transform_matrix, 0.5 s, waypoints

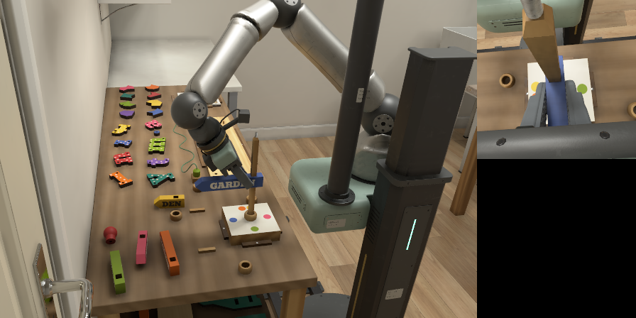R -52 379 142, 1 -59 -81, -100 -1 -1, 19. Base. Camera -915 607 679, 86 -21 -48, -21 -98 4
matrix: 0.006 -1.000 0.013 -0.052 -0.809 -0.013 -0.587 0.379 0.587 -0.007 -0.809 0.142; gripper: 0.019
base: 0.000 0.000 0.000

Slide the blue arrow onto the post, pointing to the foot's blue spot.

matrix: 0.006 -1.000 0.011 -0.052 -0.812 -0.012 -0.583 0.379 0.583 -0.006 -0.812 0.072; gripper: 0.000
